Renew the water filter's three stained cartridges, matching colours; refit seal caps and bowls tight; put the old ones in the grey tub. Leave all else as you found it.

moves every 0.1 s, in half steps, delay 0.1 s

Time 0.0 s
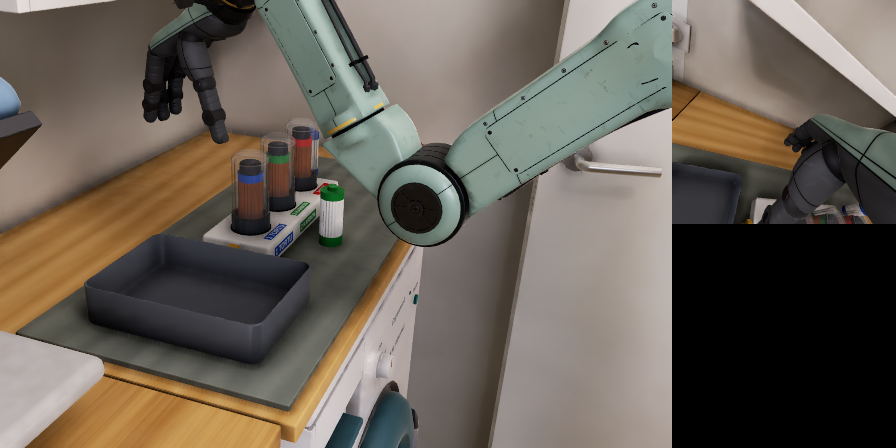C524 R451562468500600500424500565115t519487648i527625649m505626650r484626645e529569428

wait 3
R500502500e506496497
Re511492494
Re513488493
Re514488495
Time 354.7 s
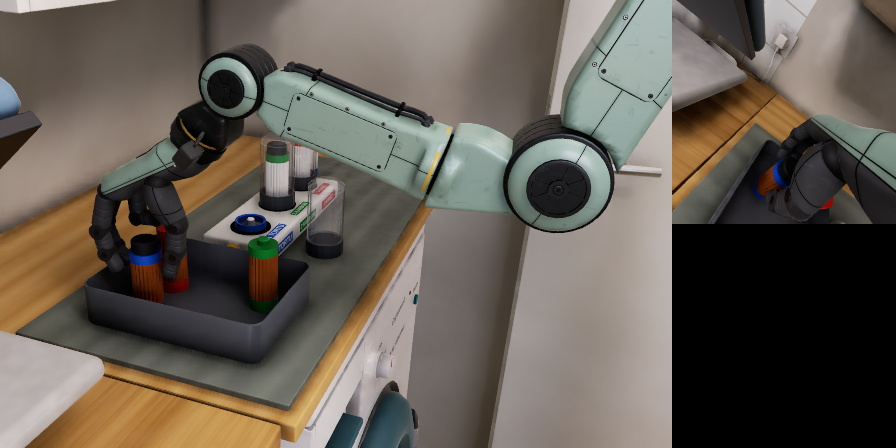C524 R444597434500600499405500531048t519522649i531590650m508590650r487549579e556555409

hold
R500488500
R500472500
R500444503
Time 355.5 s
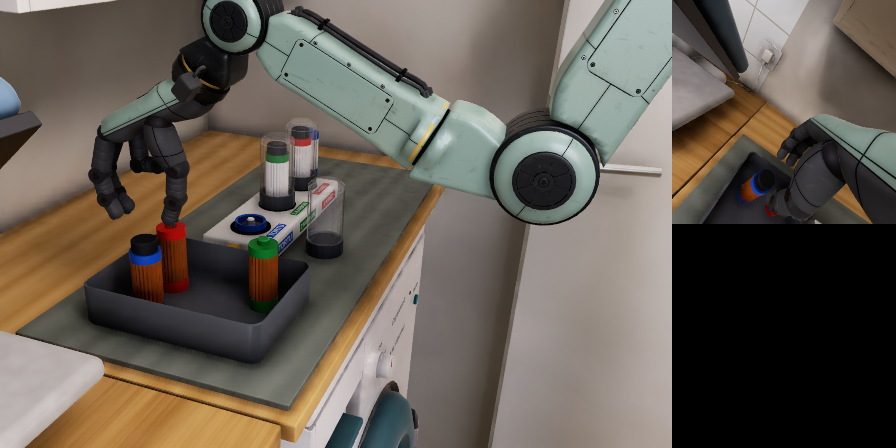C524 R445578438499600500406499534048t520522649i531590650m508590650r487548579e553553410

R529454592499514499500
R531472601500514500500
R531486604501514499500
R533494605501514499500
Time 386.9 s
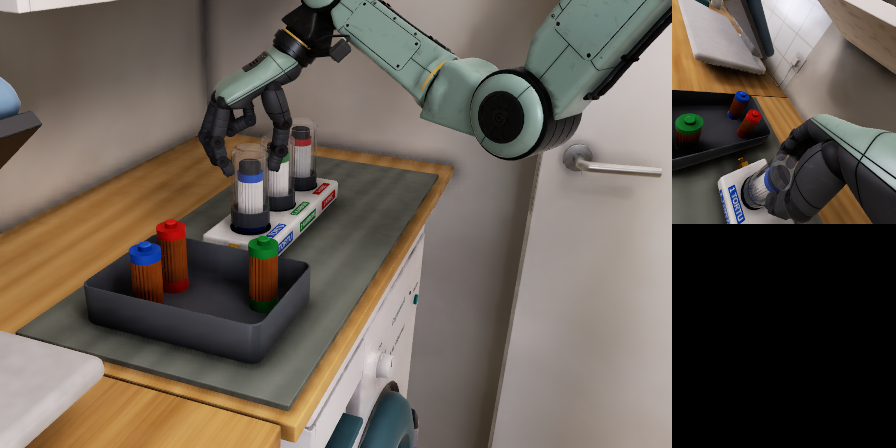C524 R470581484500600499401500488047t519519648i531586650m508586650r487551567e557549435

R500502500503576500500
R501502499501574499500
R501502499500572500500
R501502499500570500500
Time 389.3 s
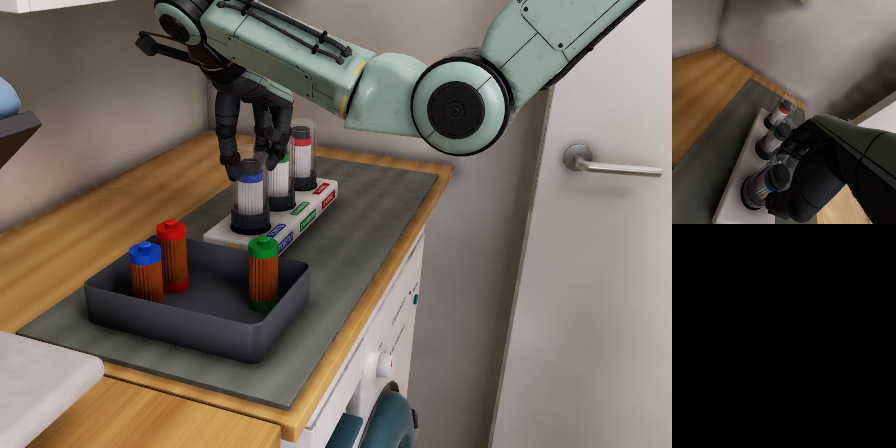C524 R471582485501600501555499584047t519520648i531586650m508586650r487551567e535541424

R493500498499498501500t503516498i499491498m500491497
R492500497499496501500t501504500i500498500m500498500
R492500497499494501500t500499500i500501500m500501500
R492502497500488500500
R493502498500478500500t500499500
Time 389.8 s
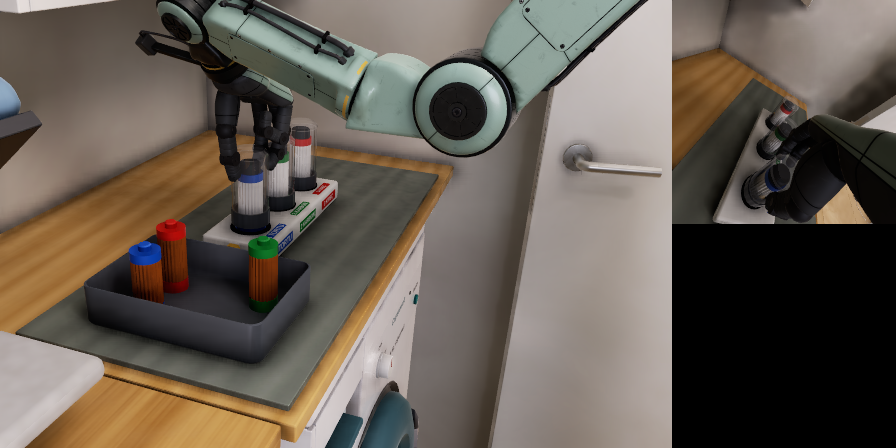C524 R470581485500600500552500585051t519519649i532589651m508589650r487551567e535541423

R496500499499464501500t500499500i500500499m500499500
R499502499499442501500t500496500i500503500m500502500
R499502499501424501500t500494500i499510500m500508500r500498504
R499500499501418501500t501496500i499509500m501509499r500497507
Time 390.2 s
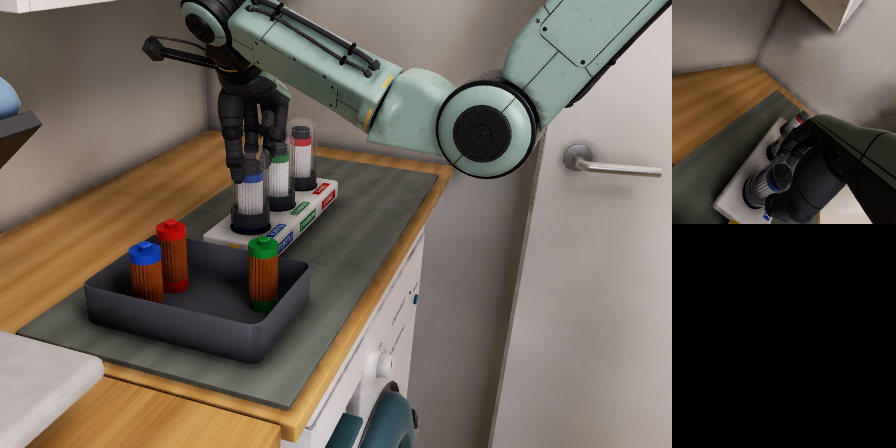C524 R470582485501600500512500599059t519515649i531593650m508593650r487551568e545548420

R500498500499420501500t501500500i499504499m501506499r500497508
R500500500499424501500m500501500r500499507
R501500501500426503500t500502500i500499500m500498500r500500505
R501500501500428503500
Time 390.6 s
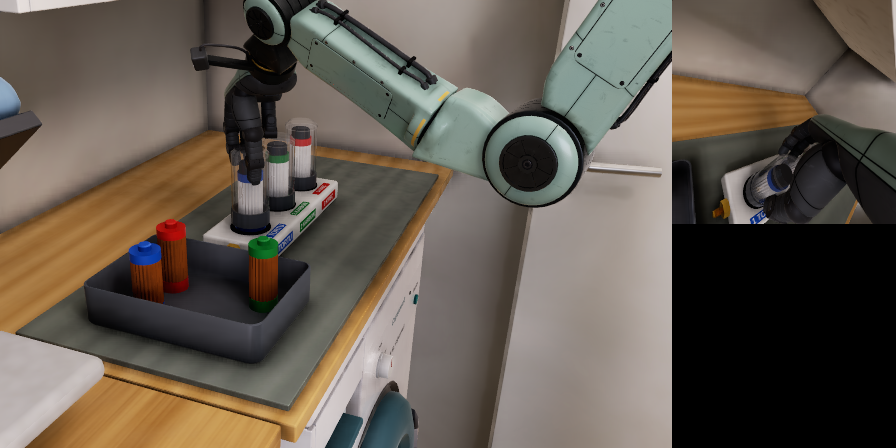C524 R470582484501600500461501592064t519515649i530597649m508598650r487548577e554553419

R501498501500430503500m500499500
R500498500500432503500r500500501
R500500500499432501500
R501500501499432501500
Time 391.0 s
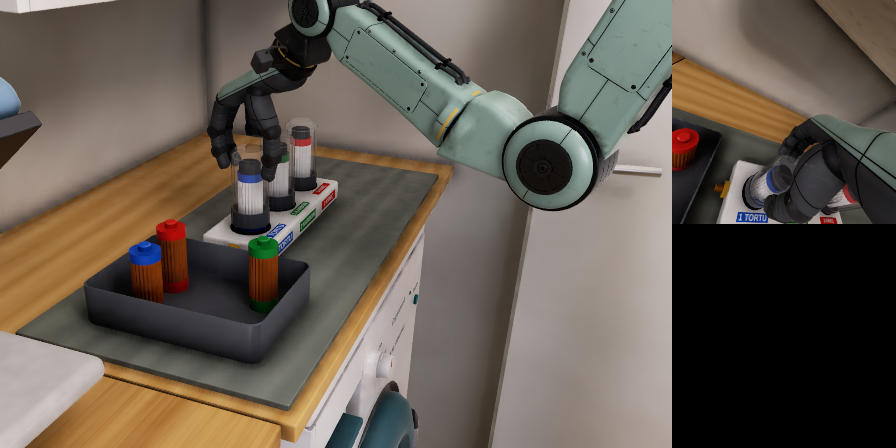C524 R470582484500600500420500560062t519515649i531597650m508597650r487548579e561555421

R501500501499432501500
R501500501499430501500
R500498503499428501500
R499498501499426501500
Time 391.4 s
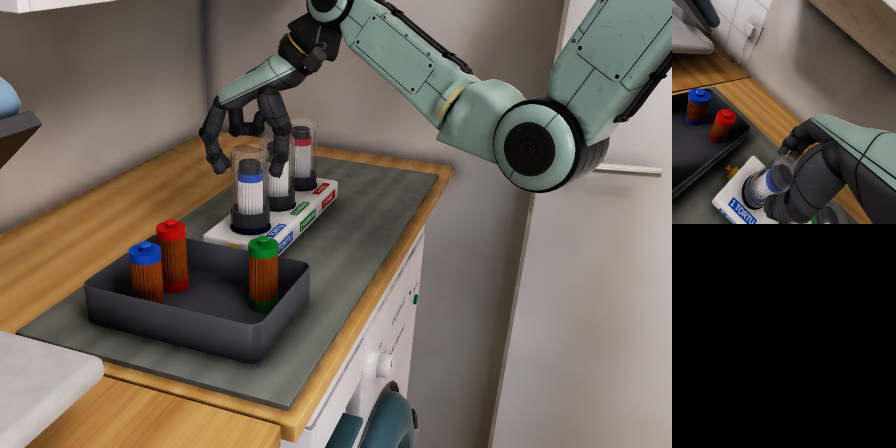C524 R470582484500600501401500511062t519515649i531597650m508597650r487548580e560552428

R499500501499422499500
R501500501499418499500
R501498501497416500500
R500498500497416500500
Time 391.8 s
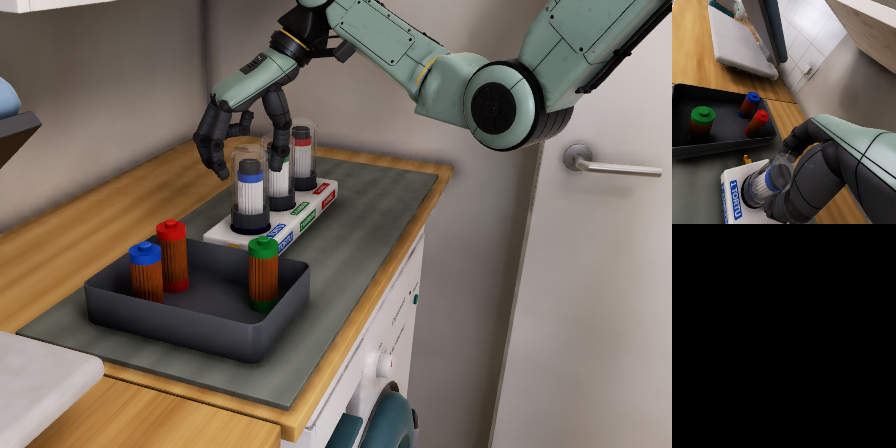C524 R470582484500600501412500453062t519515649i531597650m508597650r487548580e553545440

R499496501499418499500
R500496500499432499500
R500496500499450499500
R501498499500472500500
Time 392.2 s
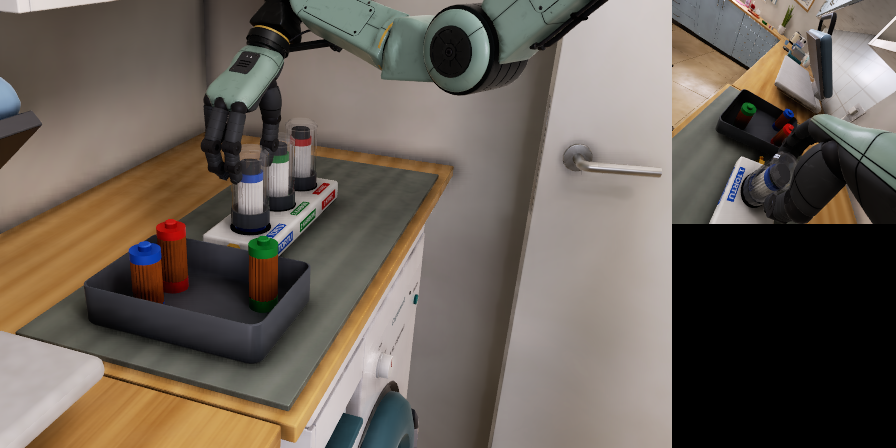C524 R470582485500600500450500413062t519515649i531597650m508597650r487548580e541532451

R500496500500490500500
hold
hold
hold
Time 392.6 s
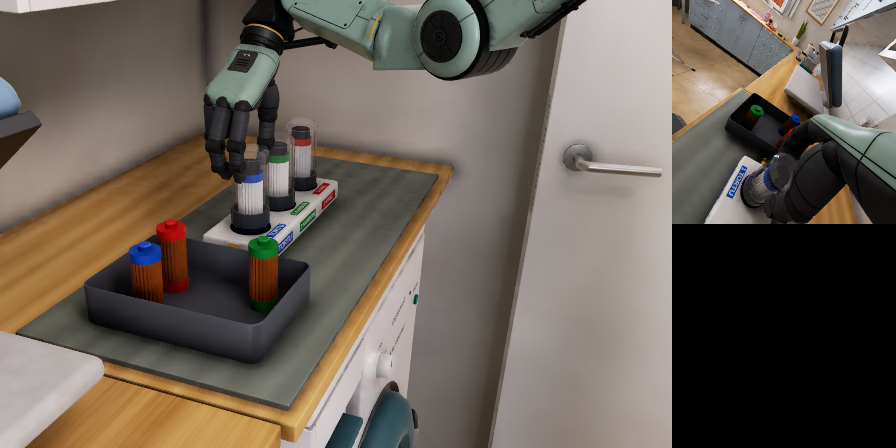C524 R470581484500600500458500409062t519515649i531597650m508597650r487548580e538528453

hold
Rt500502500i500498500m500498500
Rt500505500i500495500m500495500
Ri500495500
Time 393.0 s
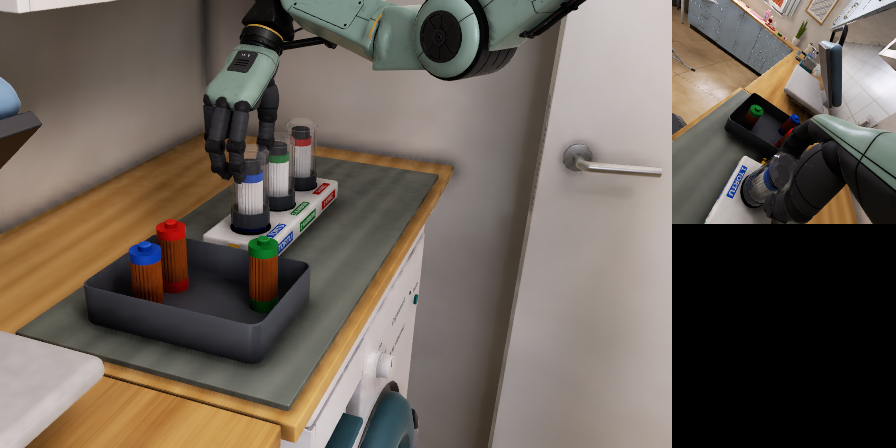C524 R470581484500600500457500410060t519516649i531596650m508596650r487548580e538528453

Rt500504500i500495500m500495500
Rt500499500i501500500m500500501
Rt500506500i500498500m500498500r500500499
Rt501515498i499494499m500494498r500500497
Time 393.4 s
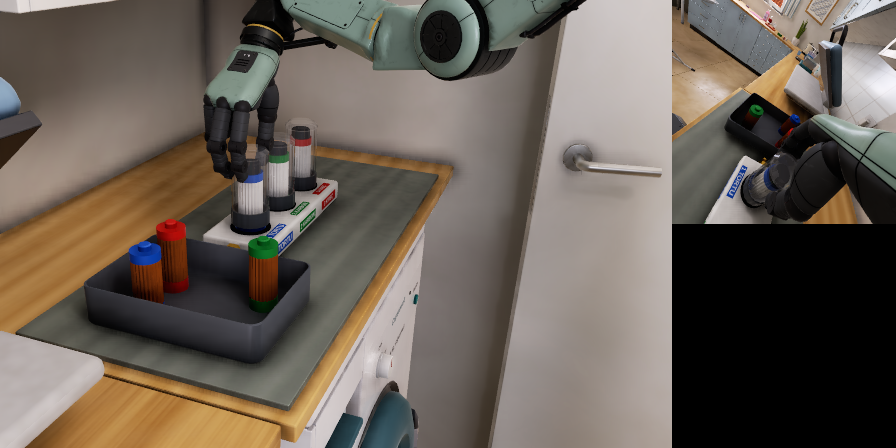C524 R470581485500600500457500410054t519519649i531592650m508591650r487548580e538528454

Rt502523496i499490498m500490497r500500496
R500500497500504500500t502521496m500493498r500500496
R500500497500518500500t502521496i499488498m500491498r500500497
R500502497500538500500t502519497i499489499r500500497
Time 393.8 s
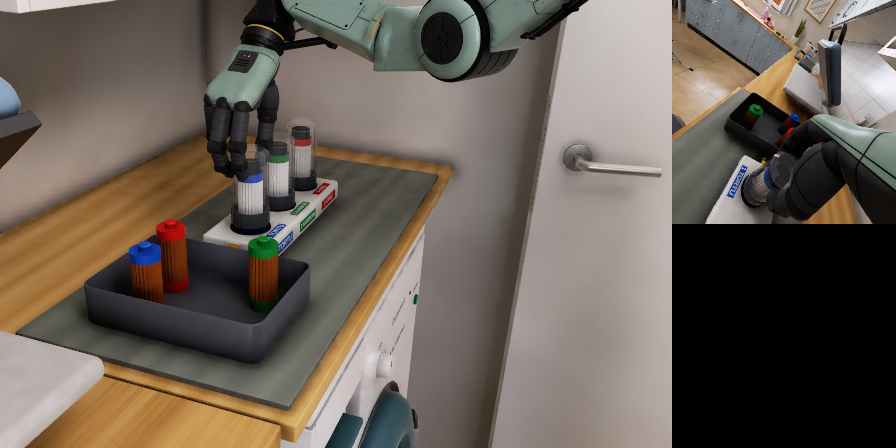C524 R470582485500600500455500411048t519522648i531590649m508589649r487548575e539529453

R500502497500560500500t502518497i499490499m500493499r500501497
R500502497500576500500t502515498i499492499m500495499r500501497
R500502497500584500500t502512498i499494499m500496499r500501497
R500502497500584500500t502508499i499496500m500498500r500501497
